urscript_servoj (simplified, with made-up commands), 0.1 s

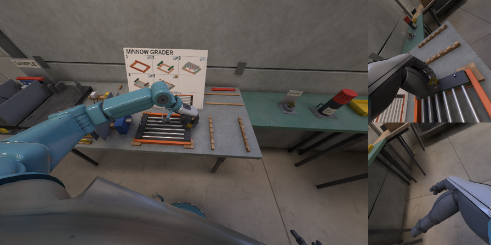R joints -29 73 -54 124 -49 -75 -132, 212 -399 783, 84 22 -49, 0 -91 -42, 96, tips 15 -12 123, 21 106 124, 4 106 125. L joints 55 41 -59 106 63 -61 -4, 479 114 895, 0 0 -100, -54 84 0, 16, tips 19 -30 124, 25 -63 125, 5 -59 124. Torso joints 320. Base. Head 18 52. Camera 135 24 1369, 58 19 -79, 32 -95 0
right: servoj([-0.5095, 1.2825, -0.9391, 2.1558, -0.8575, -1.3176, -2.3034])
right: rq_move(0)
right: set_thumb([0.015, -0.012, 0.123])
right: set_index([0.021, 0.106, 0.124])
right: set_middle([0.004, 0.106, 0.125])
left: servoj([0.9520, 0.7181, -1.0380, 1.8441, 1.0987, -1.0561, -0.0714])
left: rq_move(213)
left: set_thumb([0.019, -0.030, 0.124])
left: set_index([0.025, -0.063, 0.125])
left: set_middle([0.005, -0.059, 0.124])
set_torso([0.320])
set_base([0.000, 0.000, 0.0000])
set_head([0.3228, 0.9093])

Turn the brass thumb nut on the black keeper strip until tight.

right: servoj([-0.5101, 1.2827, -0.9393, 2.1554, -0.8584, -1.3176, -2.3021])
left: servoj([0.9757, 0.7127, -1.0443, 1.7987, 1.2145, -1.0598, -0.2460])
left: rq_move(253)
left: set_thumb([0.016, -0.054, 0.115])
left: set_index([0.022, -0.049, 0.121])
left: set_middle([0.005, -0.051, 0.120])
set_base([0.000, 0.000, -0.0002])
set_head([0.3208, 0.9091])
